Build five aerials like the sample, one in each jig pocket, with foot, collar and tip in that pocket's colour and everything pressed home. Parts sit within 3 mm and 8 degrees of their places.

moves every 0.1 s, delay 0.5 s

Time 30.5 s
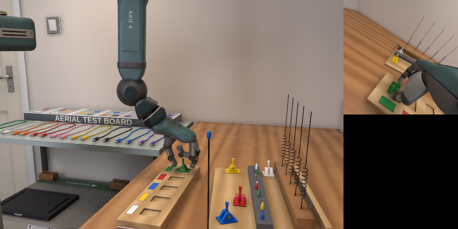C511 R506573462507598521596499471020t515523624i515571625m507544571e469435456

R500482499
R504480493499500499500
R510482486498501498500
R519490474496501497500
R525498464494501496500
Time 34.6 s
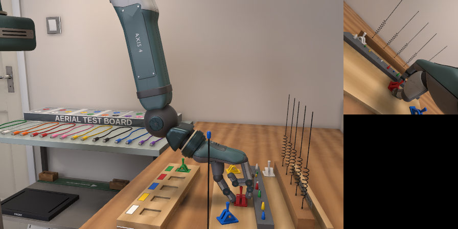C511 R536577420530595491592469477009t515530625i515564625m506543571e467452434

R501501502484488502500
R500501503481486501500
R499501503480486500500
R498502503479487498500
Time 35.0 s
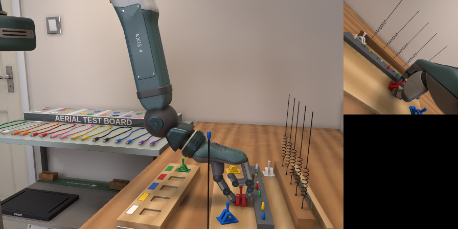C511 R536577420530595489593469479008t515530624i515564625m506543571e468452435

R498502503479487497500
R498502503479488495500
R499502502480490494500
R499502502482492494500
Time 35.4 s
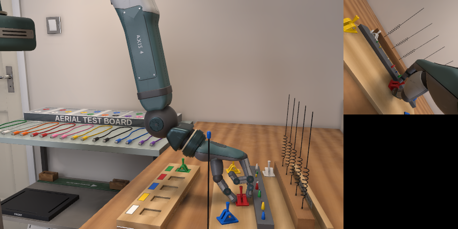C511 R536577420532590470595468506008t516531624i515564625m506543571e468453436

R498502502488495495500
R499501501
hold
R500500500500500500500
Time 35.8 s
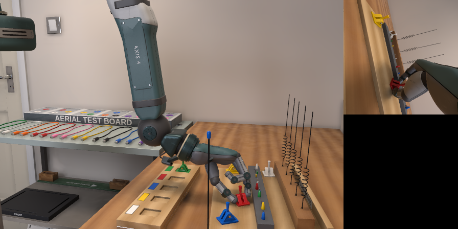C511 R536577421545575451589468532008t516531624i515564625m506543571e468458438

hold
Rt500501500i500499500
Rt500499500i500501500
Rt500497500i500502500
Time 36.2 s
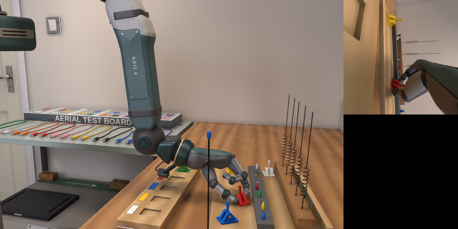C511 R536577421550567445586468540007t515531624i515564625m506543571e468462439

Rt500495500i500504500
Ri500504500
hold
Rt501497500
hold
R501498499505502503500t501497501
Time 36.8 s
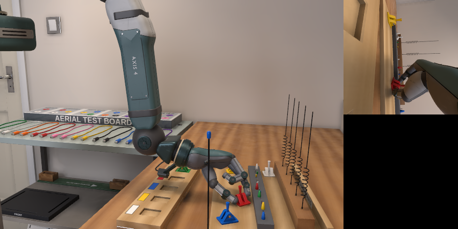C511 R536577421550567445586468540010t515529624i515566625m506543571e468462439

R502496498514506509500
R503495497520510511500m500500501
R503496497523512511500t500499500m500500502
R503497497524515510500
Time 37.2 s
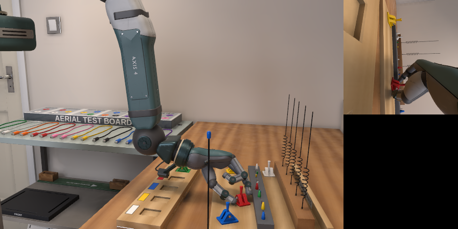C511 R536577421550567445586468540015t515527624i515569625m506543571e468462439

R502497496523516508500m500500502
R501498496523518505500m500500502
R501499497522519503500
R501499497521519501500
